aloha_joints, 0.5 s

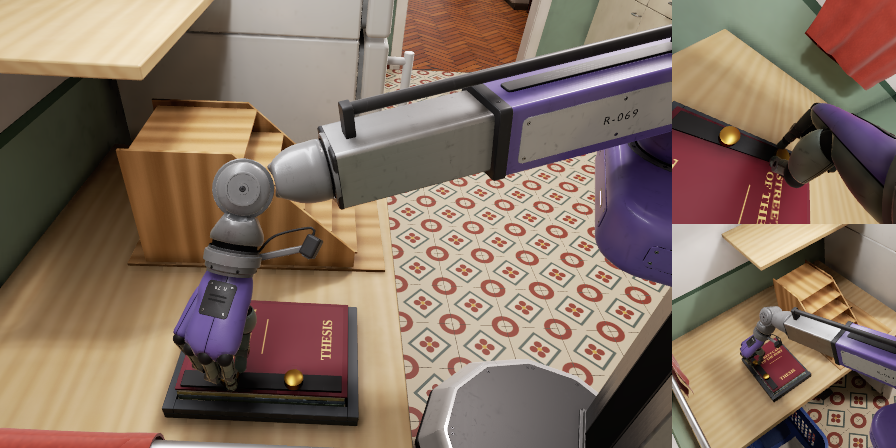R joints -37 80 168 36 -65 -72, 523 495 60, -1 -1 -100, -15 99 0, 0, tips 17 32 121, 17 59 122, 7 32 70, -8 29 65, -17 31 57. Torso joints 699. Base. Camera 289 774 576, 29 -73 -62, -92 -40 4
[-0.653, 1.388, 0.168, 0.622, -1.132, -1.261, 0.00, 0.017, 0.032, 0.121, 0.017, 0.059, 0.122, 0.007, 0.032, 0.070, -0.008, 0.029, 0.065, -0.017, 0.031, 0.057, 0.699, 0.000, 0.000, 0.000]

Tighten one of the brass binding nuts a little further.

[-0.653, 1.387, 0.165, 0.618, -1.095, -1.226, 0.00, 0.020, 0.063, 0.106, 0.022, 0.028, 0.108, 0.007, 0.032, 0.070, -0.009, 0.029, 0.063, -0.016, 0.031, 0.058, 0.699, 0.000, 0.000, 0.000]
